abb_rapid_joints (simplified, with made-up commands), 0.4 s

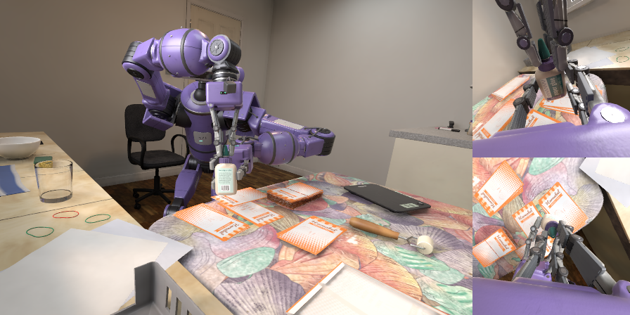R joints 158 33 -95 65 -68 81 64, 710 159 170, 19 10 -98, 1 -99 -10, 15. L joints 77 83 -45 133 -11 -60 -96, 721 168 107, 99 -15 -7, -16 -98 -13, 54. Torso joints 162. Camera 1379 203 307, -97 -2 -23, -4 100 8
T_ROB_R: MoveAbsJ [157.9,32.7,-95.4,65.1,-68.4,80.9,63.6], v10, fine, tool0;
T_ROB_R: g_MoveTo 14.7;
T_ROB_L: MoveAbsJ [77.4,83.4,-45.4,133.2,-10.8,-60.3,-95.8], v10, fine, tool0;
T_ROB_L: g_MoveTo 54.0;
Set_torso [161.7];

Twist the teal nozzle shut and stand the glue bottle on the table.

T_ROB_R: MoveAbsJ [158.5,31.5,-96.7,63.3,-66.7,80.2,95.1], v30, fine, tool0;
T_ROB_R: g_MoveTo 0.1;
T_ROB_L: MoveAbsJ [77.6,83.3,-45.4,133.1,-10.5,-60.4,-95.9], v10, fine, tool0;
T_ROB_L: g_MoveTo 48.0;
